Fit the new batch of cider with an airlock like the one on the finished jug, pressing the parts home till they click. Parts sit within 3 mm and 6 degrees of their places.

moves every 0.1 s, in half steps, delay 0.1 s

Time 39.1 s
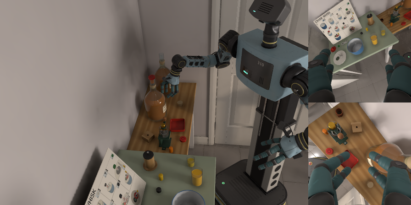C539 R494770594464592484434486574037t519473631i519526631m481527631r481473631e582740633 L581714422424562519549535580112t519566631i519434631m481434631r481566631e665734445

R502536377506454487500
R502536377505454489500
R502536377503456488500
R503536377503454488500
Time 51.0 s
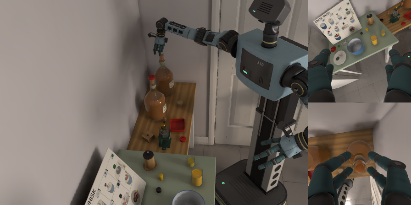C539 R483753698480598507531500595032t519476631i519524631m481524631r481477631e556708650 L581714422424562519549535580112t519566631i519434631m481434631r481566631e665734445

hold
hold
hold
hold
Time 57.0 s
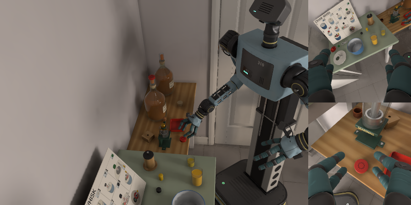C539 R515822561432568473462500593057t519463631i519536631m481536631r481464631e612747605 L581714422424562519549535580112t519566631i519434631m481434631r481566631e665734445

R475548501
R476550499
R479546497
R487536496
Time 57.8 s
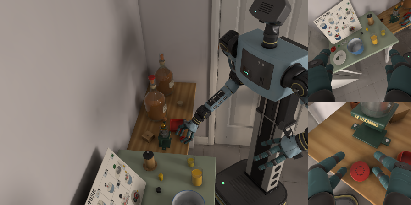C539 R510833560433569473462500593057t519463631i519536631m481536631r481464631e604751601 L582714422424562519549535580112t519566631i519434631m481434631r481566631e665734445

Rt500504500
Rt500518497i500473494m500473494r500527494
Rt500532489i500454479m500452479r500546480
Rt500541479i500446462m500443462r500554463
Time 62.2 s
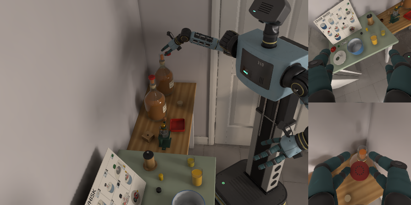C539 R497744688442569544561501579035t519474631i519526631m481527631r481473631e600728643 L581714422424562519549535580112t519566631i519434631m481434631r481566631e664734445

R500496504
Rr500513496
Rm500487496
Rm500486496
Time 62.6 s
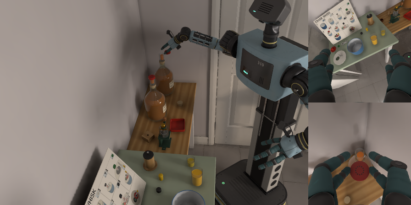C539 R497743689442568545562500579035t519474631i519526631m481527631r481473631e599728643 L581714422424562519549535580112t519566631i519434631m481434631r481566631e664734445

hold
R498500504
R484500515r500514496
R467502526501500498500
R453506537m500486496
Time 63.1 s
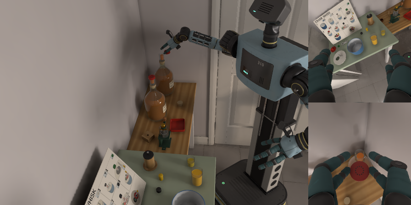C539 R495744690442568545562500579035t519474631i519526631m481527631r481473631e596728645 L581714422424562519549535580112t519566631i519434631m481434631r481566631e664734445

R446510543e448482521
R452518539r500515496
R464524529m500485496
R479526516
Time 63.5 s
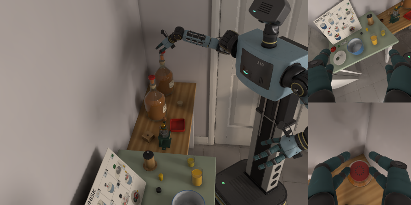C539 R487746697443569545562500579035t519474631i519526631m481527631r481473631e590725647 L581714422424562519549535580112t519566631i519434631m481434631r481566631e664734445

R492526507
R499526502
R502526501t500494500i500506500m500491497r500510498
R501518498t500483500i500517500m500504499r500497500
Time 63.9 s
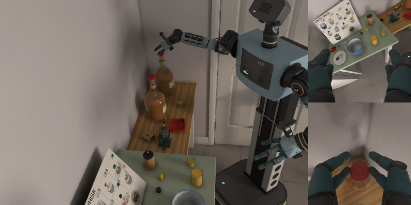C539 R485751698443569545562500579037t519473631i519526631m481527631r481473631e587726647 L581714422424562519549535580112t519566631i519434631m481434631r481566631e664734445

Rm500507499r500494500
Rm500509500r500491500
Rm500510500r500489500
R502500501m500510501r500489500
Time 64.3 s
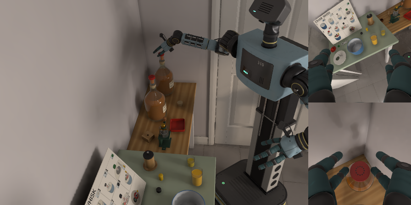C539 R485752698443568545562500579067t519458632i519541631m481534630r481467631e587727647 L581714422424562519549535580112t519566631i519434631m481434631r481566631e664734445

hold
Rm500505500r500495500
R503496499
R502488501
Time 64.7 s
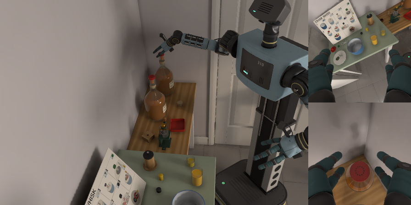C539 R485752698443568545562500579069t519458631i519542631m481542631r481458631e587727647 L581714422424562519549535580112t519566631i519434631m481434631r481566631e664734445

R500480500
R499472497
R495468491e496488509
R484474477
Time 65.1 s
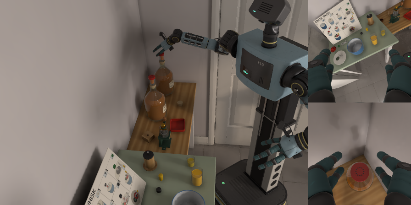C539 R485749698443568545562500579069t519458631i519542631m481543631r481458631e587726647 L581714422424562519549535580112t519566631i519434631m481434631r481566631e664734445

R472484462
R465498457
R468506460
R480514473
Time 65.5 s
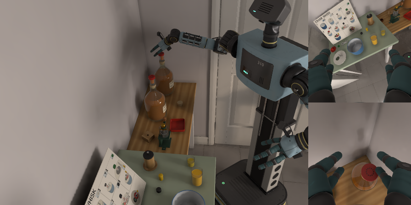C539 R480747691443568545562499579069t519457631i519542631m481543631r481458631e583725648 L581714422424562519549535580112t519566631i519434631m481434631r481566631e664734445

R491520487
R497522496
R498524504e500500500
R497532505m500499501
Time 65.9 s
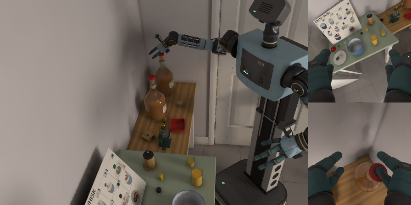C539 R478749689443568546562498579069t519457631i519542631m481544630r481458631e582726647 L582714422424562519549535580112t519566631i519434631m481434631r481566631e664734445

R496536509
R497536510
Rm500497502
Rm500496502
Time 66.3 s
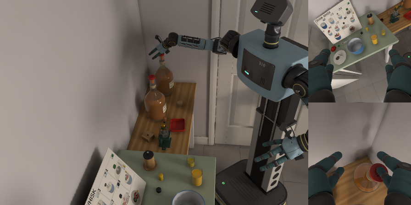C539 R478750689443567548561496579069t519457631i519542631m481545630r481458631e582725647 L582714421424562519549535580112t519566631i519434631m481434631r481566631e665734445

hold
Rm500495502
hold
R498522508m500495503
R500506504m500495503
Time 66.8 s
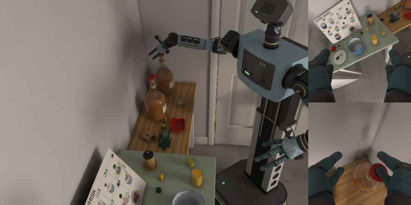C539 R478750689444567548561495579069t519457631i519542631m481545630r481458631e581725648 L582714421424562519549535580112t519566631i519434631m481434631r481566631e664734445

R503490499m500494503
R510474494
R522456482t500487499i500513500m500508501r500487500e522498500
R536440471t500478500i500524500m500524499r500476500e530496501
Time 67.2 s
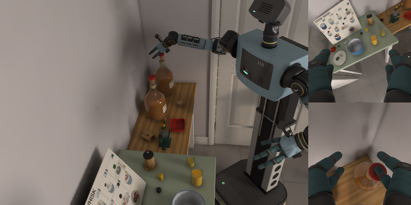C539 R478748689444569546562498579069t519457631i519543631m481540633r481457631e582726648 L581714422424562519549536580112t519566631i519434631m481434631r481566631e664734445

R552442456t500479500i500522500r500478500e539500497
R565456438m500517497e553510488
R575478427m500508498e566518478
R579500423e574522471
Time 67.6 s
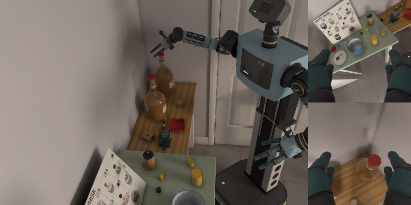C539 R489739679443568546562500579112t519434631i519566631m481564632r481434631e592727646 L581714422424562519549535580112t519566631i519434631m481434631r481566631e665734445

R574512429e571522468
R564514440e561516470
R545510457498500499500
R525508476
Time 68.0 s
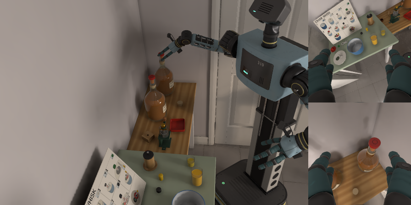C539 R500740668442568546562500579112t519434631i519566631m481566631r481434631e603730641 L581714422424562519549535580112t519566631i519434631m481434631r481566631e664734445

hold
hold
hold
R502500501
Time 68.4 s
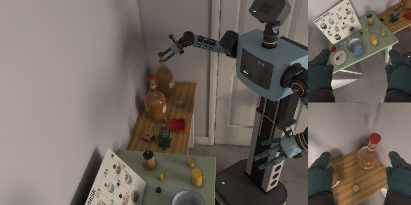C539 R501741667443569545562500579112t519434631i519566631m481566631r481434631e604730640 L581714422424562519549535580112t519566631i519434631m481434631r481566631e664734445

hold
hold
hold
hold
hold
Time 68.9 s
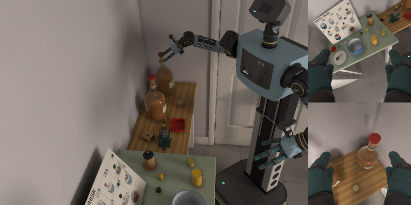C539 R501741667443569545562500579112t519434631i519566631m481566631r481434631e604730640 L581714422424562519549535580112t519566631i519434631m481434631r481566631e664734445

hold
hold
hold
hold
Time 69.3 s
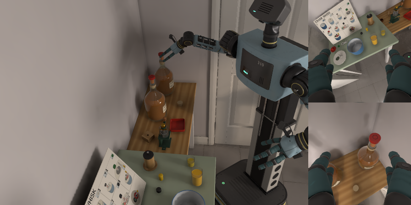C539 R501741667443569545562500579112t519434631i519566631m481566631r481434631e604730640 L581714422424562519549535580112t519566631i519434631m481434631r481566631e664734445

hold
hold
hold
hold
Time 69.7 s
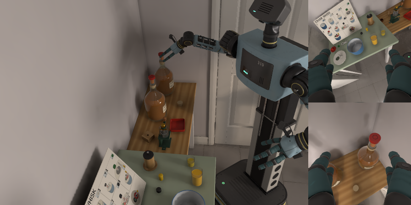C539 R501741667443569545562500579112t519434631i519566631m481566631r481434631e604730640 L581714422424562519549535580112t519566631i519434631m481434631r481566631e664734445

done
